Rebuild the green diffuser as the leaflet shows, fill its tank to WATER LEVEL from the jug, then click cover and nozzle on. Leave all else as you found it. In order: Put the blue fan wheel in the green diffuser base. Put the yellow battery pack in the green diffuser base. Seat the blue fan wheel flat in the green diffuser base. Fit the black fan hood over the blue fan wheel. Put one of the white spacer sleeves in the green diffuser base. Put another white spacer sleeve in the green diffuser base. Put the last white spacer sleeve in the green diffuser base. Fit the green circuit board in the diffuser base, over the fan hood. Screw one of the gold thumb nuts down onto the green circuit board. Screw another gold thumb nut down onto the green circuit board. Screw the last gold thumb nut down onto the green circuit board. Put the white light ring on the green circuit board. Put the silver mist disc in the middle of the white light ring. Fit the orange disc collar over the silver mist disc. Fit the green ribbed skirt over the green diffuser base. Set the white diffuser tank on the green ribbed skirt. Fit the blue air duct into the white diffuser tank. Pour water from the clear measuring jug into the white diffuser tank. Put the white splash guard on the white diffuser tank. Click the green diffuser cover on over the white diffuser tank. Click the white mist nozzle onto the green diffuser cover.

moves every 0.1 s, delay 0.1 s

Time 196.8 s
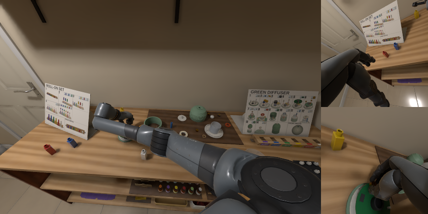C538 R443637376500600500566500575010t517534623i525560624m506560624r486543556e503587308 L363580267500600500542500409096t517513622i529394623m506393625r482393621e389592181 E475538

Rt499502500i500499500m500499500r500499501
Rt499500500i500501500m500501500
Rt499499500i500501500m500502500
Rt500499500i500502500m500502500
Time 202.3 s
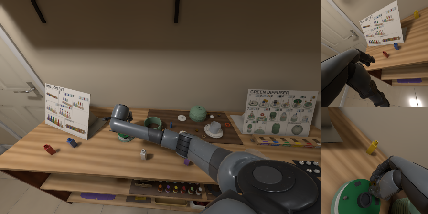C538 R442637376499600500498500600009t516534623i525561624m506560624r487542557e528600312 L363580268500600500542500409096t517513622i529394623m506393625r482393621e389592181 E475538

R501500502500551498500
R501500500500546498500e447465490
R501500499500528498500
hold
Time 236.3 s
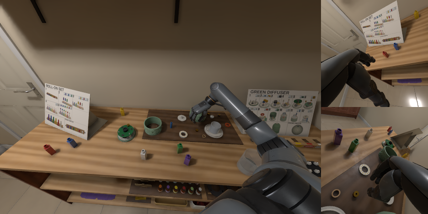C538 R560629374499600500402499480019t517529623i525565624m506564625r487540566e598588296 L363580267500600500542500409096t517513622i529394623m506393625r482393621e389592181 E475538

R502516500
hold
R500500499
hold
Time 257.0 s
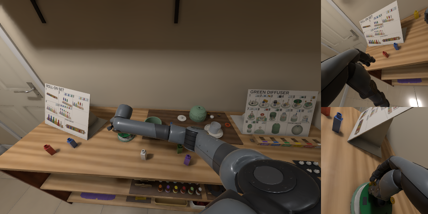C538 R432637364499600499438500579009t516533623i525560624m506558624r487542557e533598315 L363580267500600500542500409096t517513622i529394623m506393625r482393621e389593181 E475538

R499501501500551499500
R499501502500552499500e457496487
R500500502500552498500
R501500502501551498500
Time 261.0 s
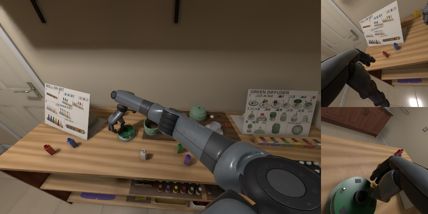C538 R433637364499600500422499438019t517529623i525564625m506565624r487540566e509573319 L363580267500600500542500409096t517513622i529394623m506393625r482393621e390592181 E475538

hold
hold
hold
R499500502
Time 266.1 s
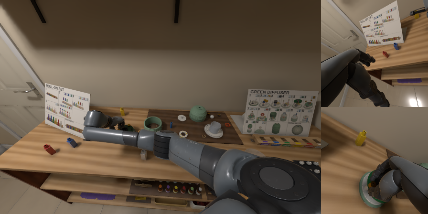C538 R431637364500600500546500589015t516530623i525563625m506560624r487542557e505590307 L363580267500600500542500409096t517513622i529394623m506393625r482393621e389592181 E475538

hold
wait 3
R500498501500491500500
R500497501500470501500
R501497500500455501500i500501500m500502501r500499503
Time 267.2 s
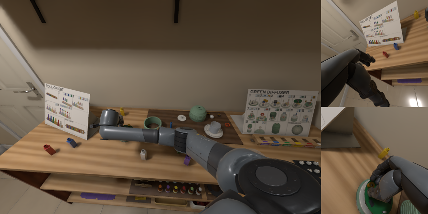C538 R432636364500600500461500592018t517529623i525564625m506564625r487541562e531595317 L363580267500600500542500409096t517513622i529394623m506393625r482393621e389592181 E475538

R500499500499448501500r500500504
R500499501499450501500
R501499501499452501500
R500498501499453501500
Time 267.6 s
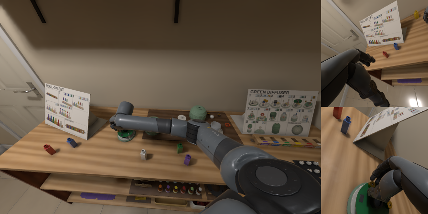C538 R432636364501600500408501539019t517529623i525564625m506564625r487540567e538587323 L363580267500600500542500409096t517513622i529394623m506393625r482393621e389592181 E475538

R500498502499455501500
R499498501499457501500
R499499500499467501500
R499499500499479501500t499498501
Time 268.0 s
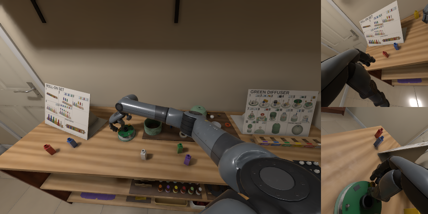C538 R432636365500600501403501474018t517530623i525564625m506564625r487540567e527580324 L363580267500600500542500409096t517513622i529394623m506393625r482393621e389592181 E475538

R500499500500485501500
R500500499500486500500
R500501500500486500500
R500501501500487500500
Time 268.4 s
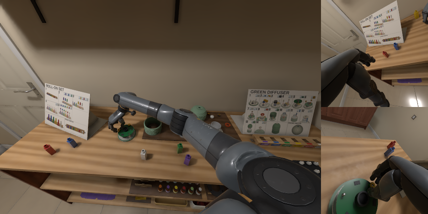C538 R432636365499600500411500454019t516529624i525564625m506564625r487540567e520577323 L363580267500600500542500409096t517513622i529394623m506393625r482393621e389592181 E475538

R499500501500487500500
R500501500500490500500
R501502498e476487490
R501502499e491495497
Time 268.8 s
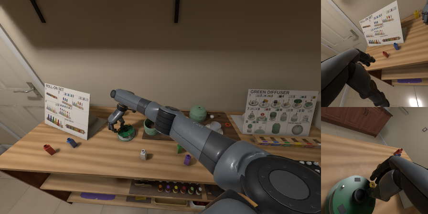C538 R432637365499600500422499438019t516529624i525564625m506564625r487540567e504569317 L363580267500600500542500409096t517513622i529394623m506393625r482393621e390592181 E475538

Re497499500
hold
hold
hold
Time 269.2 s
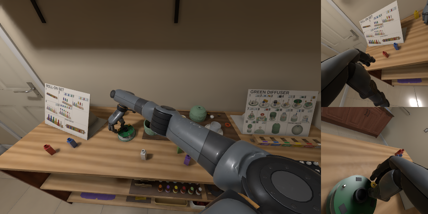C538 R432637365499600500422500438020t516528624i525564625m506564625r487540567e503569316 L363580267500600500542500409096t517513622i529394623m506393625r482393621e389592181 E475538

hold
Rt500506500i500496500m500497500
Rt500507500i499494500m500495500
Rt500507500i499494500m500495500
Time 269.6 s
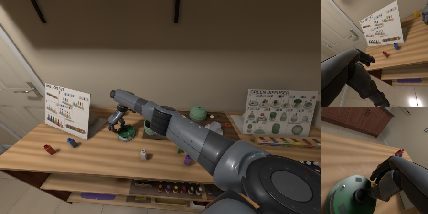C538 R432637365500600500422500438018t516529624i525564625m506564625r487540567e504569317 L363580267500600500542500409096t517513622i529394623m506393625r482393621e390592181 E475538

Rt501501499i499494500m500495500
Rt501506498i500497499m500499499
Rt501511497i500495498m500497498r500500498
Rt501517495i500494497m500496497r500500497
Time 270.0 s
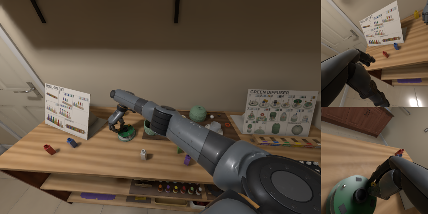C538 R432637365500600500422500438012t517531624i525559625m506560625r487540567e504569317 L363580267500600500542500409096t517513622i529394623m506393625r482393621e390592181 E475538

Rt502517495m500495498
R499499501500501500500i499493497r500500497e507503502
R499500501500506500500m500494498r500500497e526514513
R500500499500511500500
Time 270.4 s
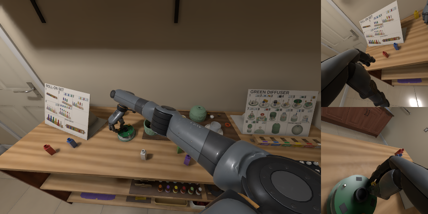C538 R432637365500600500421500439009t516534624i525559625m506560624r487540564e504569317 L363580267500600500542500409096t517513622i529394623m506393625r482393621e389592181 E475538

R501500499500513500500r500500497
R501500499500513500500
R501500499500513500500
R500501499500513500500m500493497r500501497
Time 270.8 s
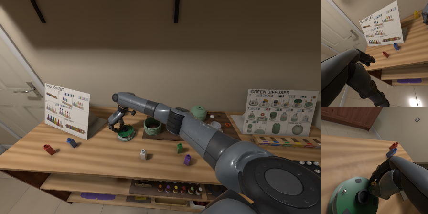C538 R432637365500600500411500454009t516534624i525559624m506560625r487541560e519576323 L363580267500600500542500409096t517513622i529394623m506393625r482393621e389592181 E475538

R500500499500513500500
R501500500500519500500
R500501500500530500500
R500501500500539500500r500501499
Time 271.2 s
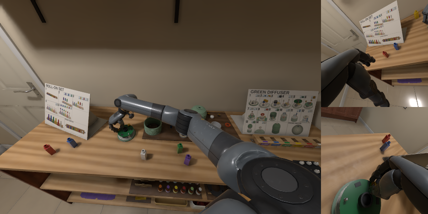C538 R432637364500600500403500476009t516534624i525559624m506560624r487541557e529580324 L363580267500600500542500409096t517513622i529394623m506393625r482393621e389592181 E475538

R500501499500542500500
R500501499500542501500
R499501499500544500500
R499501499500549500500
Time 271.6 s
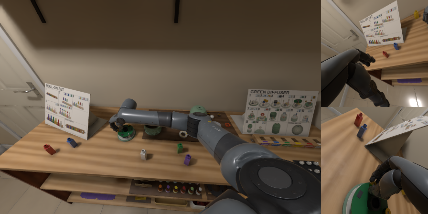C538 R431637364500600500407500536009t516534624i525559624m506560624r486542556e539584324 L363580267500600500542500409096t517513622i529394623m506393625r482393621e389592181 E475538

R499501500500551500500
R499501500500551499500
R500501501501551499500e462506486
R500501501501552499500
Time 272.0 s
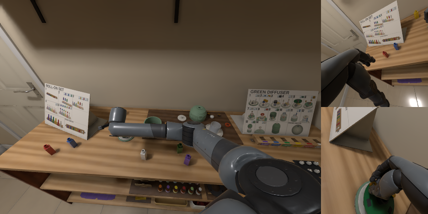C538 R431637364499600499465500594009t516535624i525559624m506560624r486542556e527592318 L363580267500600500542500409096t517513622i529394623m506393625r482393621e389592181 E475538

R501501501500552498500
R501500501500551498500
R501500500500538498500
R501500499500517499500
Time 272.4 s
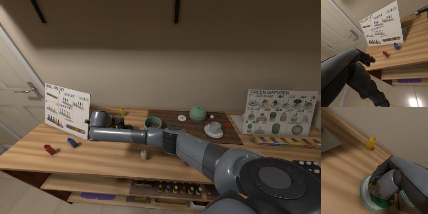C538 R431637365499600500539501592009t516535624i525559624m506560624r486542556e506589309 L363580267500600500542500409096t517513622i529394623m506393625r482393621e390593181 E475538

R502500499
hold
hold
hold
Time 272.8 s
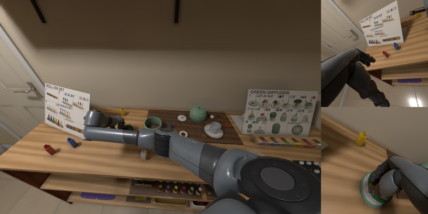C538 R431637365499600500546500589009t516534624i525559624m506560624r486542556e505589308 L363580267500600500542500409096t517513622i529394623m506393625r482393621e389593181 E475538

Rt503513496
Rt501506498i500497499m500497498
Rt500499500i500501500m500500501
Rm500501500
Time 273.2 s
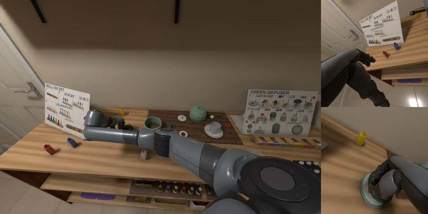C538 R431637365499600500546500589010t516533624i525560624m506560624r486542556e505589308 L363580267500600500542500409096t517513622i529394623m506393625r482393621e390593181 E475538

Rt500499500i500502500m500502500
Rt500499500i500502500m500503500
Rt500497500i500503500m500504500
Rt500497500i500503500
R500500500t500497500i500502500m500501500r500499502
Rt501499500r500499505
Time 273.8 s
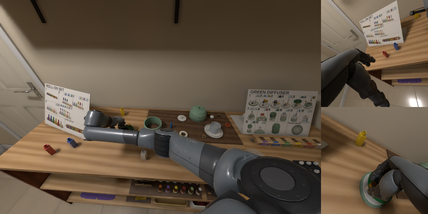C538 R431637365499600500546500589019t516529624i525564625m506565625r486542556e505589308 L363580267500600500542500409096t517513622i529394623m506393625r482393621e390593181 E475538

Rr500499505
Rr500499506
R500499500r500499505
R500498500500487500500r500499505e516504510
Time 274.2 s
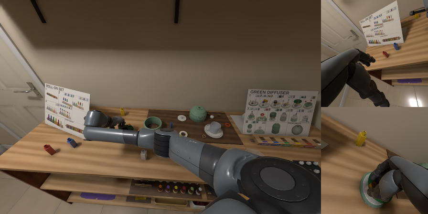C538 R431637365499600500546500589019t517529624i525564625m506565625r487541563e505589308 L363580267500600500542500409096t517513622i529394623m506393625r482393621e390593181 E475538

R500497500500466500500
R502497500500453500500
R503497500500449501500e552504521
R502498500500449501500
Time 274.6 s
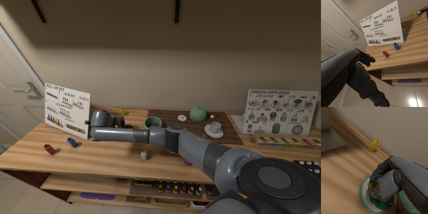C538 R431636365500600500505500600019t517529624i525564625m506565625r487540567e519592315 L363580267500600500542500409096t517513622i529394623m506393625r482393621e390592181 E475538

R501499499499449500500
R500499499499449500500
R501499501499448501500e525483514
R501499501499451502500
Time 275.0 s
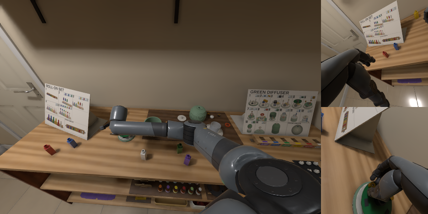C538 R432636364501600500433501574019t517529624i525565625m506565625r487540567e536590321 L363580267500600500542500409096t517513622i529394623m506393625r482393621e390593181 E475538

R501498502500454502500
R501498502500456501500
R500498502499457501500
R499498501499458501500
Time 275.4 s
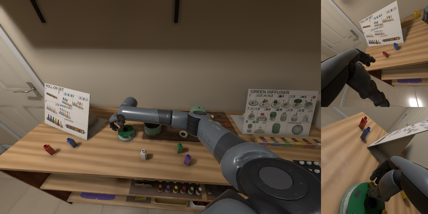C538 R432636365501600501400501504018t517530624i525565625m506565625r487540567e534580326 L363580267500600500542500409096t517513622i529394623m506393625r482393621e389592181 E475538

R499499500499469501500
R500500500499481501500
R501500500500487500500
R500500500500489500500
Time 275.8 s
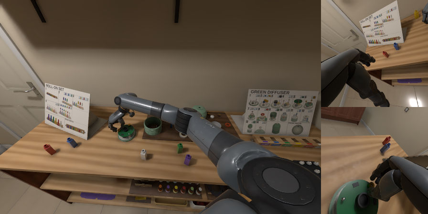C538 R432636365499600500406499465019t517529624i525565625m506565625r487540567e526577324 L363580267500600500542500409096t517513622i529394623m506393625r482393621e390592181 E475538

R500500500500489500500
R500500500500489500500
R500500501500489500500
R499498504501489500500
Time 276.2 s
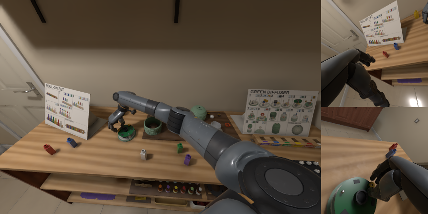C538 R432636365499600500414499450019t517529624i525565625m506565625r487540567e517575323 L363580267500600500542500409096t517513622i529394623m506393625r482393621e389592181 E475538

R500499501501490500500e454480480
R501503496500494499500e468487482
R502507494e487497493
Re497500499
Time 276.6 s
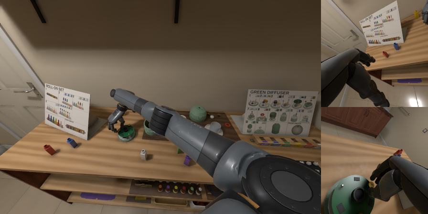C538 R432637365499600500422500438019t517529624i525565625m506565625r487540567e502569316 L363581268500600500542500409096t517513622i529394623m506393625r482393621e390593181 E475538

hold
R501501501500500500500
R500500500
hold
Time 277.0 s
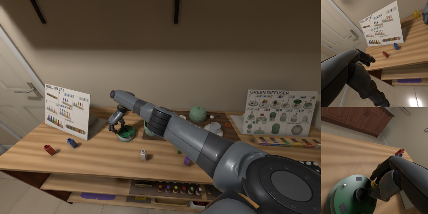C538 R432638365499600500422500438019t517529624i525565625m506565625r487540567e502569315 L363581267500600500542500409096t517513622i529394623m506393625r482393621e390593181 E475538

hold
R500500500
Rt500506500i500495500m500495500
hold
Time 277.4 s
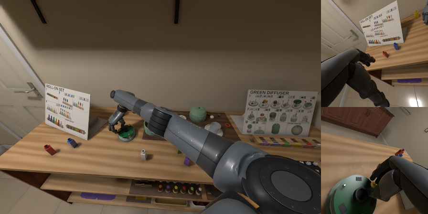C538 R432638365500600500422500438019t517529624i525564625m506565625r487540567e502569315 L363581267500600500542500409096t517513622i529394623m506393625r482393621e390593181 E475538

Rt500506500i500495500m500495500
Rt500501499i500499500m500495500
Rt500505498i500498499m500498499
Rt501511497i500496499m500497498r500500498
Rt501513497i500495499m500497498r500500497
Rt501511497
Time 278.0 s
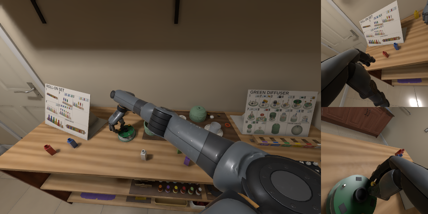C538 R432638365500600500422500438011t517533624i525560625m506560625r487540566e502569315 L363581267500600500542500409096t517513622i529394623m506393625r482393621e390593181 E475538

R498499502500503500500i500495498m500496498r500500497e510508505
R498500501500508500500r500500497
R500500500500511500500r500500497
R502500500500512500500t502511497m500495498r500500497
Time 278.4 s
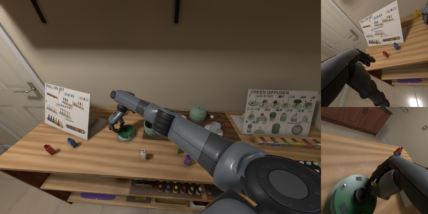C538 R432637365500600500417500444010t516534624i525560624m506560624r487540562e513577320 L363580267500600500542500409096t517513622i529394623m506393625r482393621e390592181 E475538

R501500499500512500500t502511497r500500497
R500500499500512500500t502512496i499494498m500493497
R500500499500512500500t502513496r500501498
R500500500500512500500
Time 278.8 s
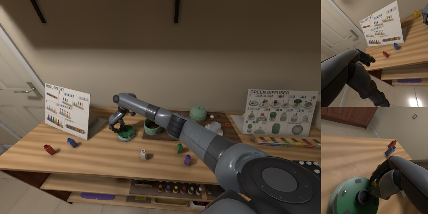C538 R432637365500600501409500458010t516534624i525560624m506560625r487540559e520582321 L363580267500600500542500409096t517513622i529394623m506393625r482393621e390593181 E475538

R500500500500515500500r500501499
R500501500500528500500r500501499
R500501499500542500500e531527494
R500501499500548500500
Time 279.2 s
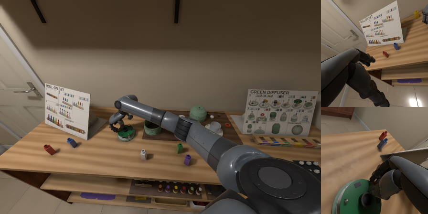C538 R432637365501600500401501486010t516534624i525560624m506560624r487541557e529588321 L363580267500600500542500409096t517513622i529394623m506393625r482393621e390593181 E475538

R499501499500550500500
R499501499500551500500
R499501499501551500500
R499501500501551499500
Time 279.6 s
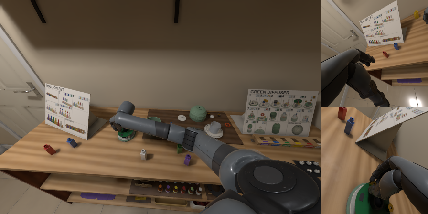C538 R431637365500600499425500566009t516534623i525560624m506560624r487542557e532600314 L363580267500600500542500409096t517513622i529394623m506393625r482393621e389592181 E475538

R499501500500552499500e468504486
R500501500500551499500e465490494
R500501501501551499500
R501500501501552498500e450481487
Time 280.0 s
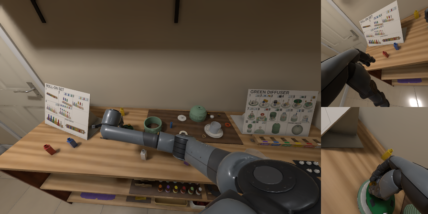C538 R431637365498600499492501600009t516534624i525560624m506560624r487542557e517598309 L363580267500600500542500409096t517513622i529394623m506393625r482393621e390592181 E475538

R501500500500548498500
R501500500500530499500
hold
hold
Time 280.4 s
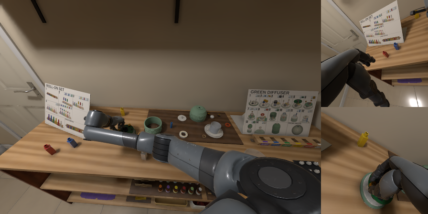C538 R431637365499600500545500589009t516534623i525560624m506560624r487542557e504592305 L363580267500600500542500409096t517513622i529394623m506393625r482393621e390592181 E475538

R502500500500500499500
hold
hold
Rt502510497i500495498m500495498r500501500
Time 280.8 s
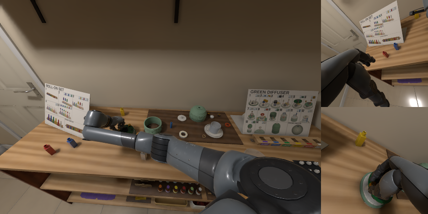C538 R431637365500600500546500589009t517534624i525560624m506560624r487542557e503591305 L363580267500600500542500409096t517513622i529394623m506393625r482393621e389592181 E475538

Rt501503499i500498499m500498499
Rt500499500i500501500m500501500r500499500
Rt500499500i500501500r500499500
Rt500499500i500502500m500502500
Rt500498500i500503500m500503500
Rt500497500i500503500m500503500
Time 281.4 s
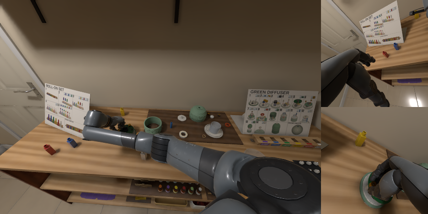C538 R431637365500600500546500589015t517532624i525563624m506563624r487542557e503591305 L363580267500600500542500409096t517513622i529394623m506393625r482393621e390592181 E475538

hold
Rr500499504
R500499500r500499505
R500498500500497500500r500498506
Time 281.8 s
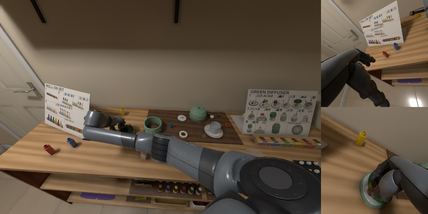C538 R431637365500600500546500589019t517529624i525565624m506565624r487541559e503591305 L363580267500600500542500409096t517513622i529394623m506393625r482393621e389592181 E475538

R500498500500479501500r500500506
R500498500500459501500
R502497500500451500500e551516519
R502496499500449500500r500500501
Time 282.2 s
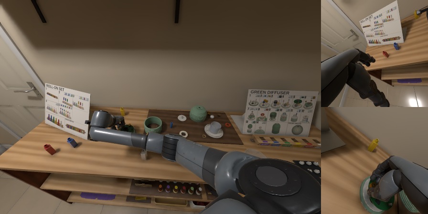C538 R431636365500600500497500600019t517529624i525565624m506565624r487541566e518598310 L363580267500600500542500409096t517513622i529394623m506393625r482393621e389592181 E475538

R501498499500448500500r500500501
R501500499499448501500e538495516
R501500500499449501500
R501499501499449501500
